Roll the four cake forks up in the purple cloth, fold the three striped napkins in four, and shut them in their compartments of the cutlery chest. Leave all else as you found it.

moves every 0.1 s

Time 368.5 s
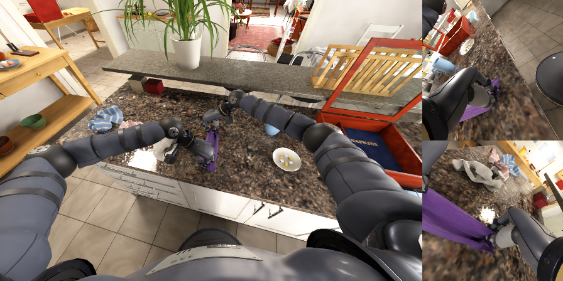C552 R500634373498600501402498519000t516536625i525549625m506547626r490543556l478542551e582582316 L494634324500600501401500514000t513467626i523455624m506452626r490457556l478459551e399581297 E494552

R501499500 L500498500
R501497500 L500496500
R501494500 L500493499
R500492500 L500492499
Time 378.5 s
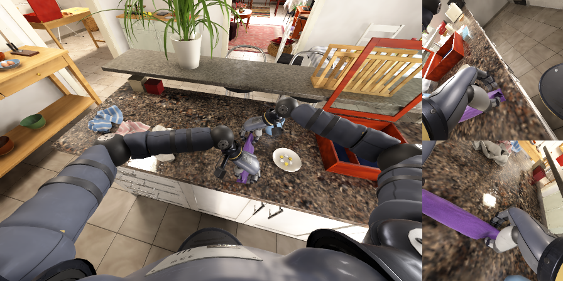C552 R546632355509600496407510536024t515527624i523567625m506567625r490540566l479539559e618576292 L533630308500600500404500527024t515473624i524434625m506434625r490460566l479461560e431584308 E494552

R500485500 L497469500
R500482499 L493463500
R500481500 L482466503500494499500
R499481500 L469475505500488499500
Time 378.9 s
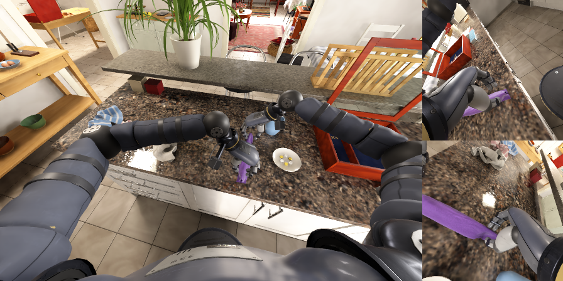C552 R546624355509600496407510536024t515527624i523567625m506567625r490540566l479539559e618573292 L527616309501600500402501521024t515473624i524434625m506434625r490460566l479461560e427577310 E494552

R497480499 L461481507500486498500e457488491
R497480498499501500500 L459483508500486498500
R497483498500503500500 L459484507500487498500
R497485498501506501500 L460484507500487498500
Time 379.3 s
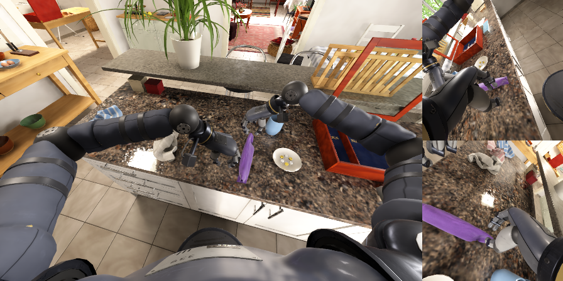C552 R545616355509600496408510539024t515527624i523567625m506567625r490540566l479539559e619571293 L510609312504600501400504500024t515473624i524434625m506434625r490460566l479461560e408573304 E494552

R496486497501507501500 L460484507500486499500
R494486496501507501500 L460484507500486499500
R494487496501507501500e503491499 L460485507500486498500
R494487496501507502500e503494498 L460485507500487498500
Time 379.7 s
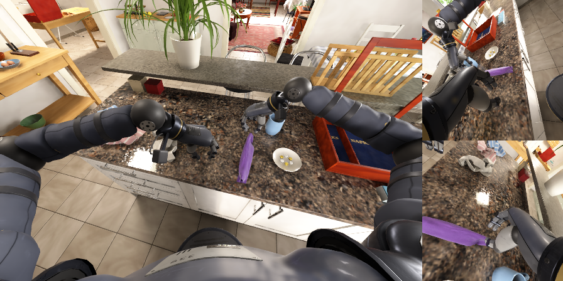C552 R543610353507600497413507549024t515527624i523567625m506567625r490540566l479539559e620568292 L492602315507600502402507479024t515473624i524434625m506434625r490460566l479461560e391569294 E494552

R494488496501507502500e501497499 L460484507500487498500
R495488496500507501500e501496500 L460484508500487499500
R495487496501507501500 L460487509500488499500
R494488496501507501500 L459489511500489499500
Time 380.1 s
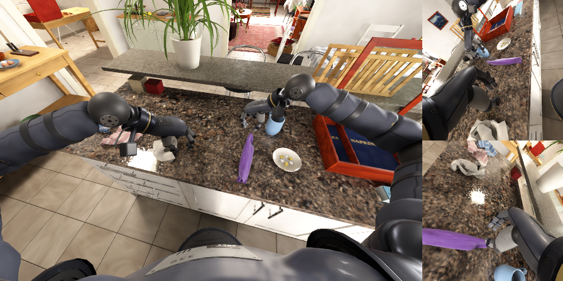C552 R540605352504600498419505558024t515527624i523567625m506567625r490540566l479539559e621566291 L475595319509600504408510461024t515473624i524434625m506434625r490460566l479461560e377565280 E494552

R494487497501507501500 L459493514500492500500
R494487496501507501500 L460496516500494500500
R494488496501507502500 L460497517500495500500e486493475
R494488496500507502500 L460498517500495501500e489493478
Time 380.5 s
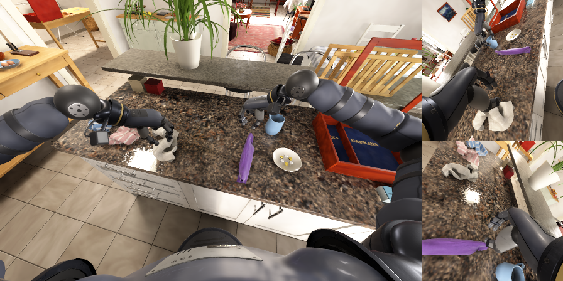C552 R538600350502600499425502567024t515527624i523567625m506567625r490540566l479539559e621565292 L457594327509599505412510453024t515473624i524434625m506434625r490460566l479461560e370562268 E494552

R494487497500507501500 L460497517500495501500e492494482
R493487497501507501500 L460497517500495500500e493496483
R490488498501507501500 L460497517500495500500e495497486
R487488499500507500500 L460497517500495500500e495495487
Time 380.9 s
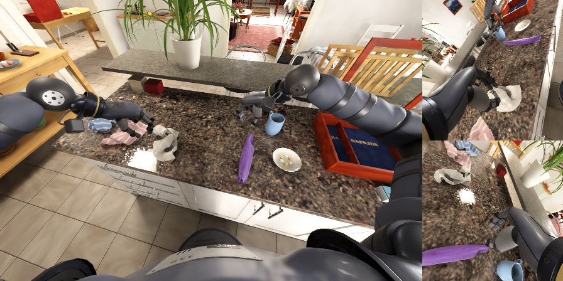C552 R534594349500600500433500574024t515527624i523567625m506567625r490540566l479539559e620564294 L440592334508600506416510446024t515473624i524434625m506434625r490460566l479461560e366561260 E494552

R485488500500507500500 L460498517500495500500e496496489
R484489501500506500500 L460497517500495500500
R484489502500506500500 L460497517500495501500
R484490502500506500500 L460498517500495501500
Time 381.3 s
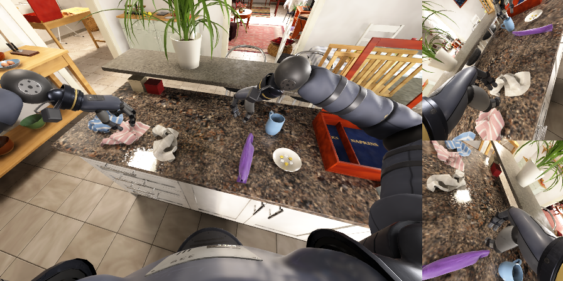C552 R527589350500600499441500580024t515527624i523567625m506567625r490540566l479539559e615563300 L422591342508600506420510440024t515473624i524434625m506434625r490460566l479461560e365559256 E494552

R484489502500506500500 L460497517500495500500
R485490501500506500500 L461497516500495500500
R487492501500505500500 L469498513500496500500
R491494501500503500500 L478498509
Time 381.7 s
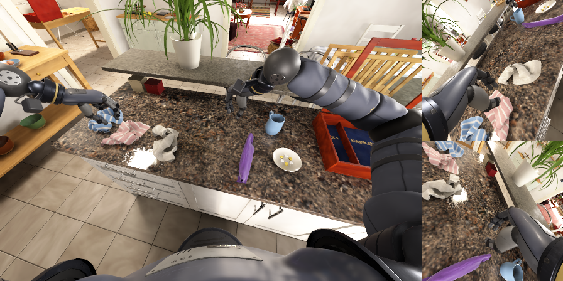C552 R521585350500600499447500585024t515527624i523567625m506567625r490540566l479539559e609561306 L408590348508599506424510435024t515473624i524434625m506434625r490460566l479461560e365559256 E494552

R496496500 L489499505500499501500
R500499500500501500500
hold
hold
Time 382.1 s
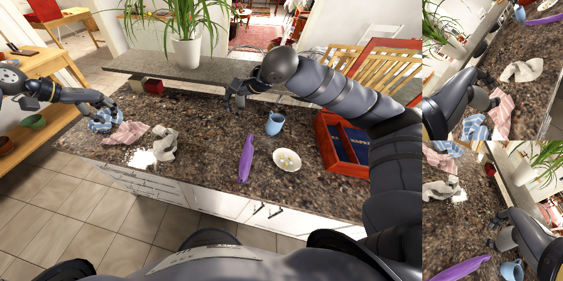C552 R520585350500600499448501586024t515527624i523567625m506567625r490540566l479539559e607561307 L406590349507600506425509435024t515473624i524434625m506434625r490460566l479461560e365559257 E494552

L503503501500503500500i500499500
L506506502500507500500t500494499i500502500m500502500l500500499
L510510503500511501500t500499500i500499500m499500500l501500500
L513512503500514501500t501493498i500503499m500503499r500500499l500500499
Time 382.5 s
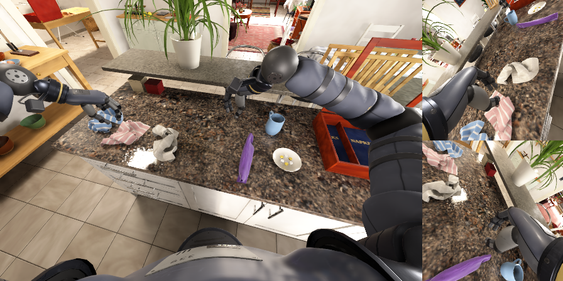C552 R520585350500600499448500585024t515527624i523567625m506567625r490540566l479539559e607561307 L409593350507600505417509445021t515470624i524434625m506435625r490460566l479461559e366561260 E494552

L515513504500515501500t500502500i500500501m500499500r500500501l500500501
L515513504500516501500
L514514504500516502500i500499501r500500501
L514514504500515502500t500502501e509503518
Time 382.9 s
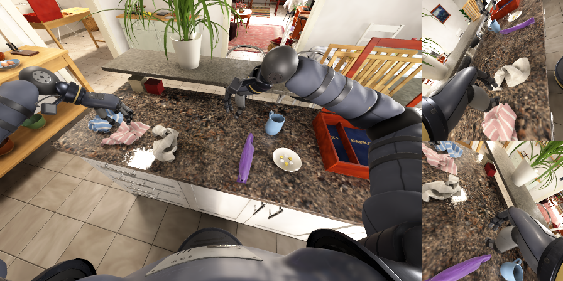C552 R520585350500600499448500585024t515527624i523567625m506567625r490540566l479539559e607561307 L415599351506600504406507466022t515472624i524434626m506434625r490460566l478461560e370564268 E494552

L515514504500515501500
R500499500 L515513503500516501500
L514513503500516501500
L514513504500515501500
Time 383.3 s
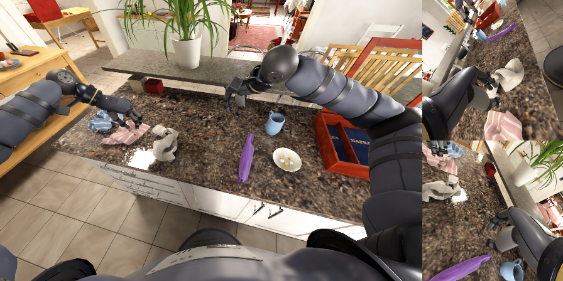C552 R520585350500600499448500586024t515527624i523567625m506567625r490540566l479539559e607560307 L421605353506600503401506489023t515472624i524434626m506434625r490460566l478461560e375566276 E494552

L514513504499515502500
L515514504499515502500
L515513504500516501500
L514513504500516501500
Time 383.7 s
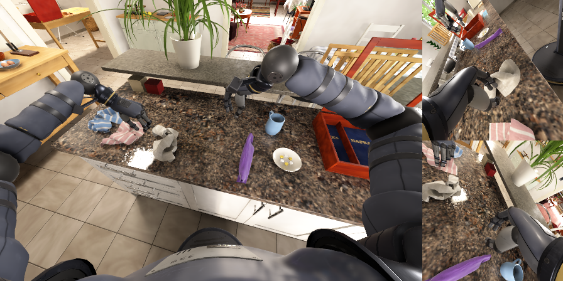C552 R520585350500600499448500585024t515527624i523567625m506567625r490540566l479539559e607560307 L428611354504600501401504512023t515472624i524434626m506434625r490460566l478461560e381569285 E494552

L514513504500515502500
L515514503500515502500
L515514503500515501500
L513515503500515501500
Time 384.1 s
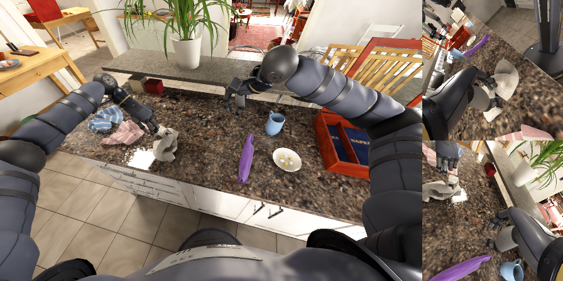C552 R520585350500600499448500585024t515527624i523567625m506567625r490540566l479539559e607560307 L434617356502600500406502535023t515472624i524434626m506434625r490460566l478461560e390571292 E494552

L509521502500510501500e514504511
L504526501500504501500e508506505
L501524500500501500500
L500518500
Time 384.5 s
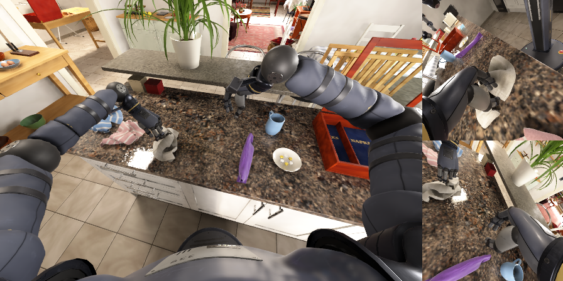C552 R520585350500600499448500585024t515527624i523567625m506567625r490540566l479539559e607561307 L436627356501600499409501541023t515472624i524434626m506434625r490460566l478461560e394574295 E494552

L500509500
hold
hold
hold
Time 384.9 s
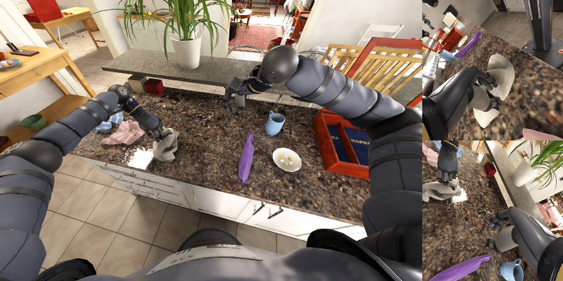C552 R520585350500600499448500585024t515527624i523567625m506567625r490540566l479539559e607561307 L436628356501600500409501541023t515472624i524434626m506434625r490460566l478461560e394575295 E494552

L499501500
L499503500
L500505500
L500505500
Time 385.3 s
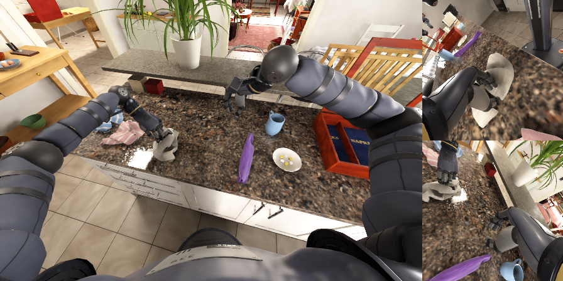C552 R520585350500600499448500585024t515527624i523567625m506567625r490540566l479539559e607561307 L435630357501600500409501541023t515472624i524434626m506434625r490460566l478461560e395575295 E494552

L500506500
L500506500
L500506500
L500505500
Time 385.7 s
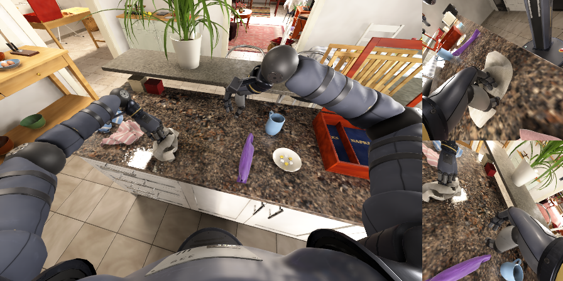C552 R520585350500600499448500585024t515527624i523567625m506567625r490540566l479539559e607561307 L435633357501600500409501541023t515472624i524434626m506434625r490460566l478461560e395576295 E494552

L500504500
L500503500
L500502500
hold
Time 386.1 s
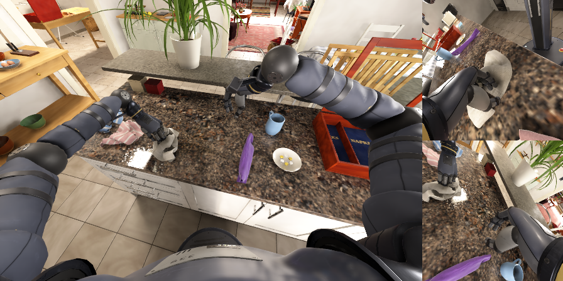C552 R520585350500600499448500585024t515527624i523567625m506567625r490540566l479539559e607561307 L435634357501600500409501541023t515472624i524434626m506434625r490460566l478461560e396577295 E494552

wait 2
L500501499
L500503499
hold
L500502500
L500503500
hold
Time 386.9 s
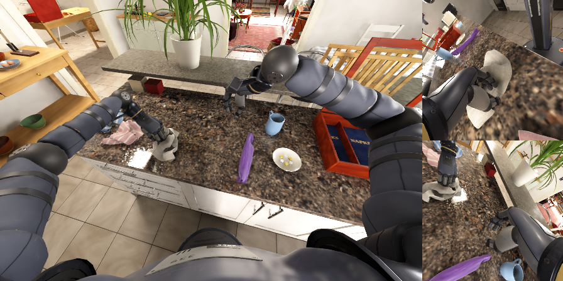C552 R520585351500600499448500585024t515527624i523567625m506567625r490540566l479539559e607561307 L435634357501600500409501541023t515472624i524434626m506434625r490460566l478461560e396577296 E494552

L500504500i500500499
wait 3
Lt500496500i500502501m500504500
Lt500495500i500503501
Li500504500m500505500
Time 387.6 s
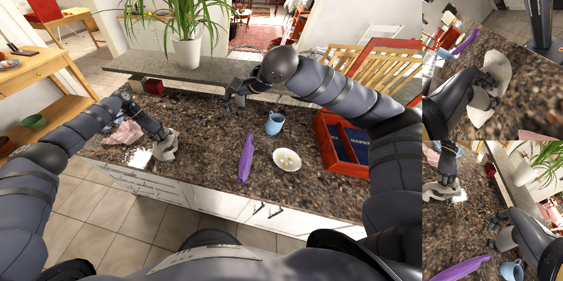C552 R520585351500600499448500585024t515527624i523567625m506567625r490540566l479539559e607561307 L435634357501600500409501541020t515471625i524436626m506437625r490460566l478461560e396577296 E494552

L500504500t500494500i500506500m500505500
Lt500493499i500506499
Lt500493499i500505500m500505500
L501504499t500492499i500505500m500505500
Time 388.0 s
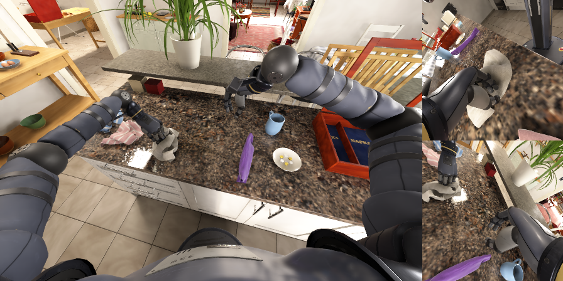C552 R520585351500600499448500585024t515527624i523567625m506567625r490540566l479539559e607561307 L435634357501600500409501541010t515468625i524443625m506443625r490460566l478461560e396577296 E494552

L501503499i500504500m500505500
Lt500494500i500505500m500505500
R500500500 Lt500494500i500505500m500505500
L500504500t500493499i500505500m500505500
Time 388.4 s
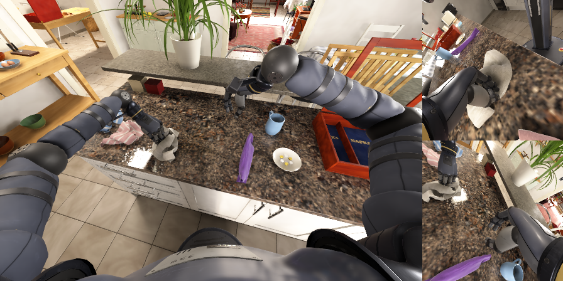C552 R520585350500600499448500585024t515527624i523567625m506567625r490540566l479539559e607561307 L435634357501600500409501541001t515464626i524448626m506449625r490460566l478461560e396577296 E494552

Lt500492499i500506499m500505500
Lt500491499m500504500
hold
L501504499t500492499
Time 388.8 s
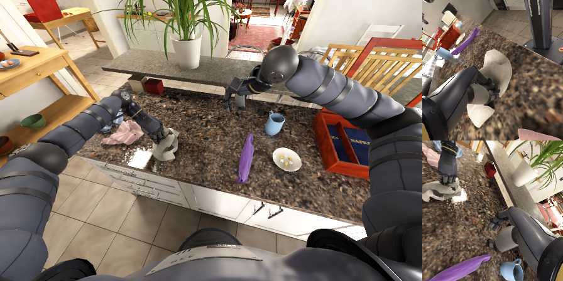C552 R520585350500600499448500585024t515527624i523567625m506567625r490540566l479539559e607561307 L435634357501600500409501541000t515461626i524452625m506452626r490460566l478461560e396577296 E494552

Lt500493498i499503499m500503499r500500499l501500499
Lt500489496i498505498m499505498r500500498l501500498
Lt501486495i497507498m499506497r500500497l501500497
Lr500500497
Lt501486495r500500497l501500497
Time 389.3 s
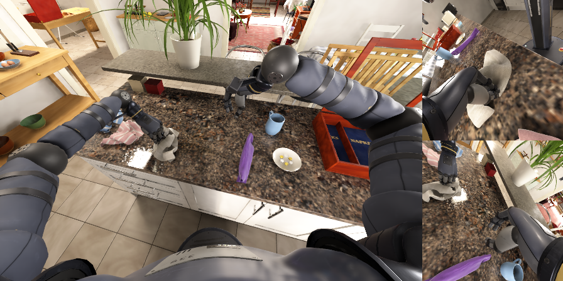C552 R520585350500600499448500585024t515527624i523567625m506567625r490540566l479539559e607561307 L435634357501600500409501541000t515460625i523453625m506454625r490460563l479461557e396577296 E494552

Lr500500497
Lr500500497l501499498
Lr500500497l500500498
Ll500500498
Lr500499497l500500498
Ll500499498
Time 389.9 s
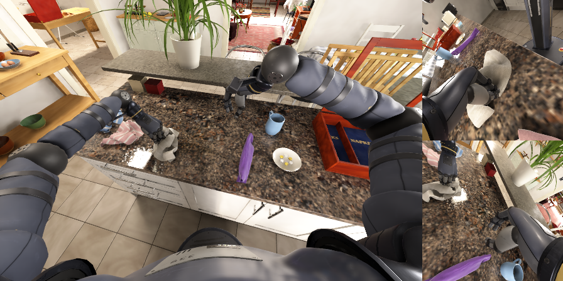C552 R520585350500600499448500585024t515527624i523567625m506567625r490540566l479539559e607561307 L435634357501600500409501541000t515460625i523453625m506454625r490460558l479461553e396577296 E494552

L501505500r500499498
Ll500499499
L501504499r499499499l500499499
hold
Ll500499499
Lr500499499
hold
Lr500499499
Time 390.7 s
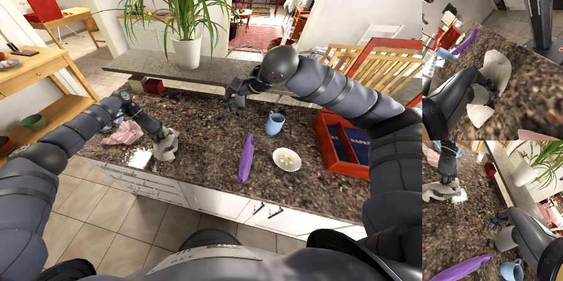C552 R520585350500600499448500585024t515527624i523567625m506567625r490540566l479539559e607561307 L435634357501600500409501541000t515460625i523453625m506454625r490457556l478458551e396577296 E494552

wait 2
Lt502479492i497508496m499508495r500500501l500500501
Lt503470486i496512494m498512492
Lt504469485i495513494
Lm498512492r500499499l501500500
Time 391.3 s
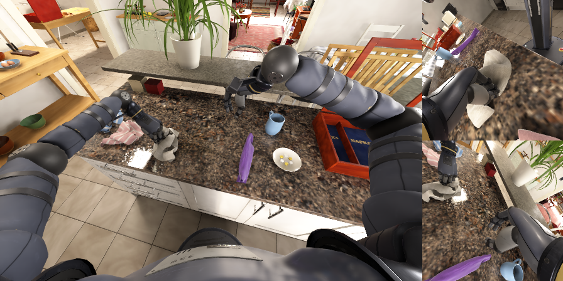C552 R520585350500600499448500585024t515527624i523567625m506567625r490540566l479539559e607561307 L435634357501600500409501541000t516457625i524453625m506455624r490457557l478458552e396577295 E494552

hold
L501502499i494512494m498511493
L501500499i494511495
L500498500t503471486
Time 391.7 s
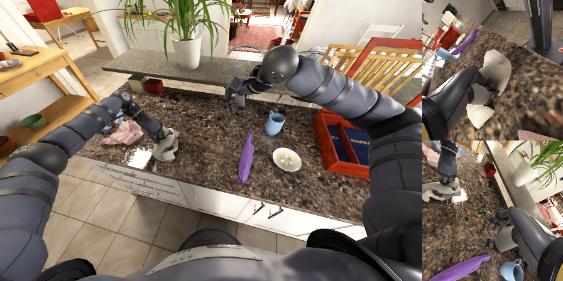C552 R520585350500600499448500585024t515527624i523567625m506567625r490540566l479539559e607560307 L435634357501600500409501541000t515457624i522452625m506456624r490457556l478458551e396577295 E494552

L500495500i496514493
L500493500
L500491500
L500489500i495514493
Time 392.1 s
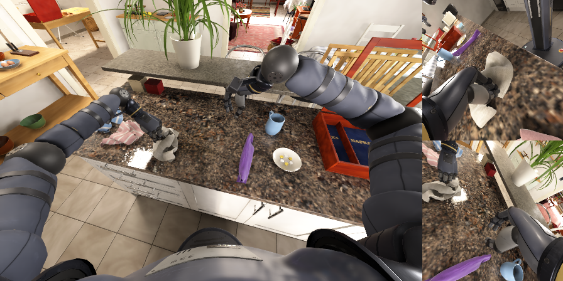C552 R520585350500600499448500585024t515527624i523567625m506567625r490540566l479539559e607560307 L435631357501600500409501541000t515456624i524453625m506455624r490457556l478458551e395576295 E494552

L500487500t500501500i499499500m500496501
L500486500t499502500i500496501m500493502r500502504l500501503
L500486500r500502506l501502505
L500487500t499498499i500499500m499497501r500502506l501502505
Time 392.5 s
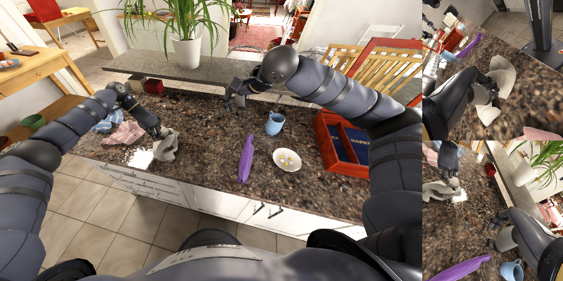C552 R520585350500600499448500585024t515527624i523567625m506567625r490540566l479539559e607561307 L435625357501600500409501541000t516458624i524449626m506450625r490459561l479460555e394574295 E494552

L500492500t499496499i500502500m499499500
Lt500496498m500501499r500500501l500500501
Lr500500499l500500499
Li499502499
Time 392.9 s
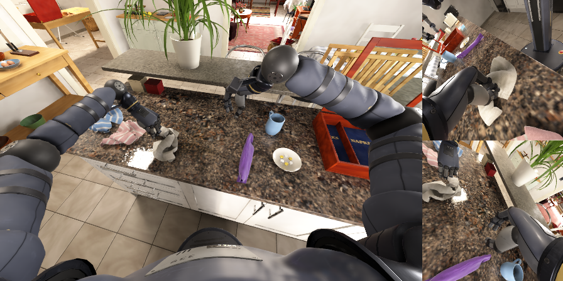C552 R520585350500600499448500585024t515527624i523567625m506567625r490540566l479539559e607561307 L435624357501600500409501541000t516457624i525449626m505450625r490459562l479460556e394574295 E494552

Li499502499
hold
L501500499500501500500t499502500i500497500m500495501r500500501l500500501
L501501498t499512501i501488501m500486501r500500502l500500502
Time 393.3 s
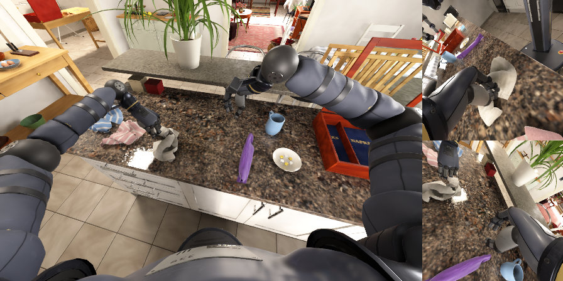C552 R520585350500600499448500585024t515527624i523567625m506567625r490540566l479539559e607561307 L435624357501600500409501541000t515458623i525448626m506448625r490459562l479461556e394574295 E494552

L502502498500502501500t499519501i501482501m500483501r500500503
L501503497500502501500i501484500m500484500l500500502
L502502497500502500500i499491499m500491500r500500502l500500502
L501503497500502500500r500500502
